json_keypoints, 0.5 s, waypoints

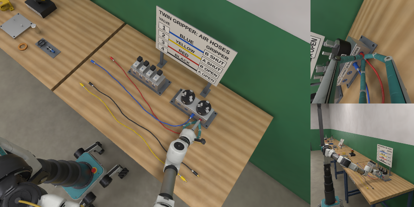R 726 -430 936, 82 6 -58, -58 -4 -82, 7, tips 0 -4 197, 9 9 199, -8 9 199. Camera 320 -464 1998, 29 25 -92, 67 -74 1
{"arm": {"points": [628.3, -436.6, 1005.6, 733.8, -429.0, 947.5, 718.3, -430.0, 925.4], "thumb": [0.0, -4.4, 197.2], "index": [9.4, 9.4, 198.5], "middle": [-8.2, 8.8, 198.8]}}

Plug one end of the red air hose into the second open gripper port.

{"arm": {"points": [625.1, -435.5, 1000.5, 729.3, -428.2, 940.7, 718.0, -429.0, 924.2], "thumb": [0.0, -4.7, 197.4], "index": [1.3, 1.0, 195.7], "middle": [0.4, 0.1, 195.9]}}
